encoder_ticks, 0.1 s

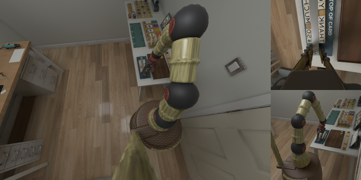R joints 14 16 30 106 28 31 -32, 508 -50 52, 3 24 -97, -12 -96 -24, 24. Torso joints 203. Base. Camera 32 176 869, 36 -9 -93, -25 -97 0
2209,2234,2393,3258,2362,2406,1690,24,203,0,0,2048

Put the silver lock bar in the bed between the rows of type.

2177,2236,2375,3272,2269,2377,1804,12,203,0,0,2048
